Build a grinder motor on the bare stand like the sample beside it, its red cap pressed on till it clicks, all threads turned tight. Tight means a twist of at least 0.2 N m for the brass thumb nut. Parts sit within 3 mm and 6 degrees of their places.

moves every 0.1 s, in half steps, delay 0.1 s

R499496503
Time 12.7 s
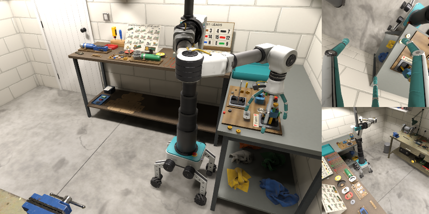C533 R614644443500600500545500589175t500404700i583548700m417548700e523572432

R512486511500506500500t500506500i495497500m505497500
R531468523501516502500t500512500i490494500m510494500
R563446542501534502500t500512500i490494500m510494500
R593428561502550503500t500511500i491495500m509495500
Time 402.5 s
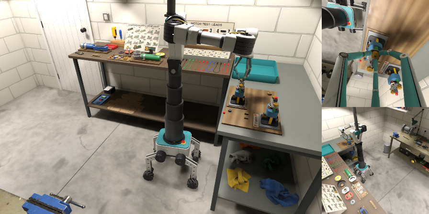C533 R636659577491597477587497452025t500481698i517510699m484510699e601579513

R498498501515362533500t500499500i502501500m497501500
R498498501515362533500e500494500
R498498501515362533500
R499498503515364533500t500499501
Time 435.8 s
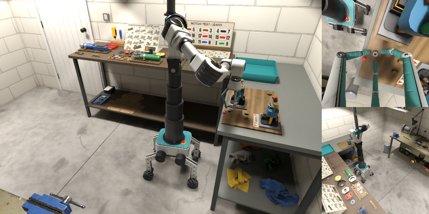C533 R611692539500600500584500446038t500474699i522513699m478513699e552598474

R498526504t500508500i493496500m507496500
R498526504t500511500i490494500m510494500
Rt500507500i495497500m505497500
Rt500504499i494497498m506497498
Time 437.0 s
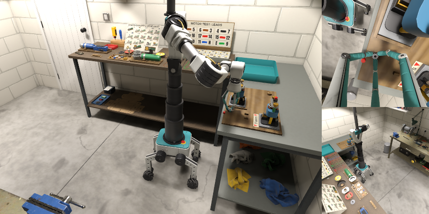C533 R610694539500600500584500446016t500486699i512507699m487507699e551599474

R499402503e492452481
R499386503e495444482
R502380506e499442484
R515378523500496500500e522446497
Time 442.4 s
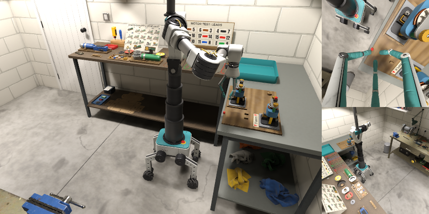C533 R601675536500600500593500462030t500478700i519511699m482511699e542589468

R488608493
R497588502
R498554504
R498526504
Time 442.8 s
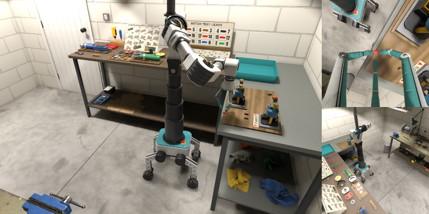C533 R599692535500600500593500462030t500478700i519511699m482511699e541596469

hold
hold
hold
R499512503t500505500i497498500m503498500
R499524503t500510500i492495500m508495500
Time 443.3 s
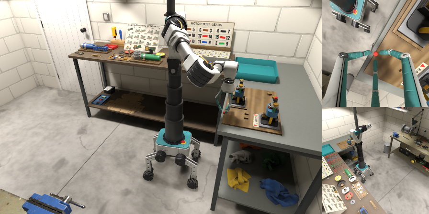C533 R599693535500600500593500462030t500478700i519511699m482511699e541596469

R499524503t500511500i490494500m510494500
Rt500503499i496498499m504498499
R499502503500500500500t500507498i491495497m509495497
Rt500511495i487493494m513493494
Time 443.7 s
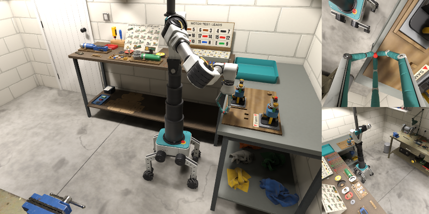C533 R600696535500600500593500462013t500487699i511506699m489506699e541598470

Rt500511496i487493495m513493495
hold
Rt500508498i487492495
R498496501
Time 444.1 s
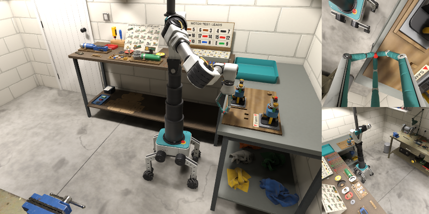C533 R600696535500600500593500462009t500490698i510506699m490505698e541598470

R498480501
R499460503
R499430503
R504406507e497456488
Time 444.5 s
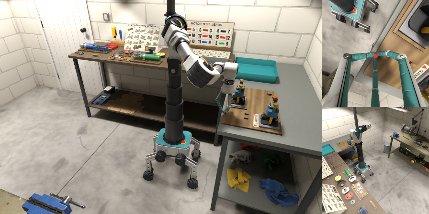C533 R600693535500600500593500462009t500490699i510506699m490505698e541596469

R519388521e517454494
R538382540e548456504
R565382567
R586384587
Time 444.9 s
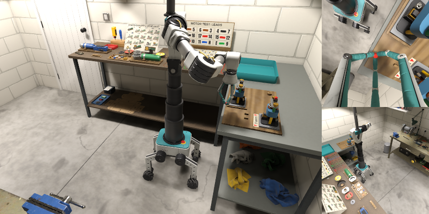C533 R603675538501600500593499462009t500490699i510506699m490505698e548589470

R599382600i487493495m513495495
R601386604
R598402603e624458572
R591428596
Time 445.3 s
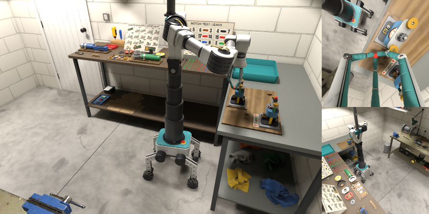C533 R620655554500600500593500462009t500490699i511506699m490506698e572583481

R571468576
R547500550
R521514525
R507510510
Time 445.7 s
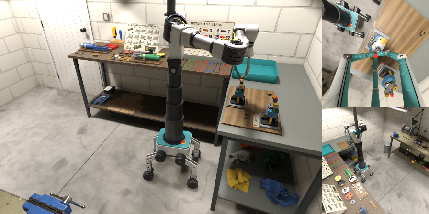C533 R632650567500600499593500462009t500490699i511506699m490506698e583581490

R499502503
hold
hold
R499500503
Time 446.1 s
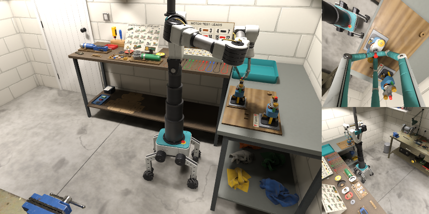C533 R632651567500600500593500462009t500490699i511506699m490506698e583582490

R498502504
R498506504i486494495
R498508504
R498508504
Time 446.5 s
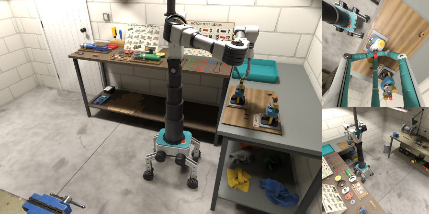C533 R632652567500600500593500462009t500490698i511506699m490506698e583582490

R499508503
R498510501
R498510501
R497508502
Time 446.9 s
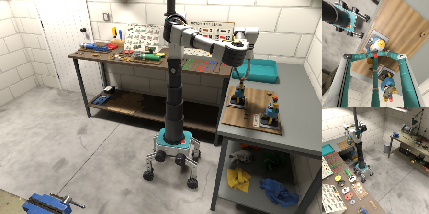C533 R632654567500600500593500462009t500490698i511506699m490506698e583583490

hold
hold
R499500503
hold
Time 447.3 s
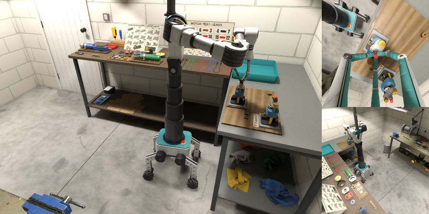C533 R632655567500600500593500462009t500490698i511506699m490506698e583584490

hold
R499498503t500503499i493497498m506497498
Rt500501500i500500501m500500501
R499496503t500499500i501500500m499501500
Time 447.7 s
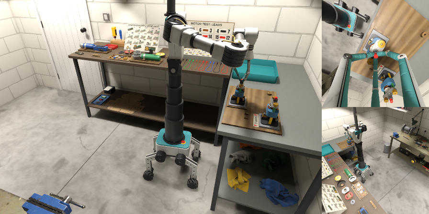C533 R632654567500600500593500462011t500490699i511507699m489506699e583584490

R498494504t500498500i501501500m499501500
R498484504t500498500i501501499m498501499
R498476504t500498500i502501500
R498478501t500498500
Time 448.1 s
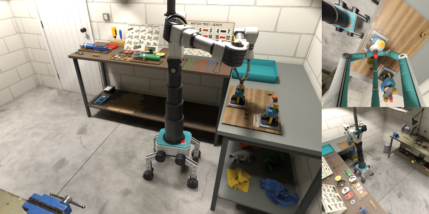C533 R632653567500600500593500462015t500487699i513508699m487508698e583583490

R498486501t500497500m499501501
Rt500497500m499501501
Rt500497501m499501501
Ri501501500m499500500
R498498504m499500500
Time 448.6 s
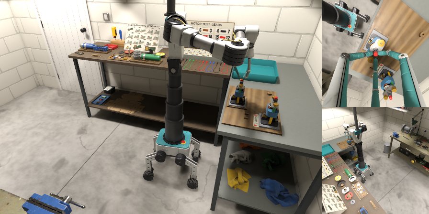C533 R632651567500600500593500462020t500483700i514508699m486509699e583582490

hold
hold
R498500504
hold
hold
R498498504
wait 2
Rt500506500i496497500m504498500
hold
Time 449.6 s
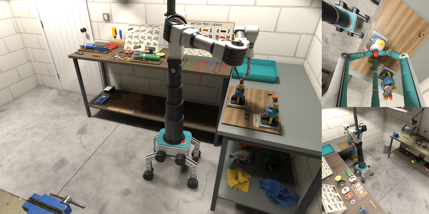C533 R632651567500600500593500462021t500483700i515509699m485509699e583582490

Rt500506499
Rt500506500i496498500m504498500
Rt500505500i496498500m503498500
Rt500504500i496498500m503498500
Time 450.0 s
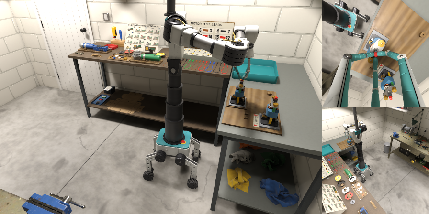C533 R632651567500600500593500462010t500490699i511506699m490506699e583582490

Rt500505500i496498500m503498500
Ri496498500m503498500
R499498503i496497500m504498500
R501498502i496497500m504497500
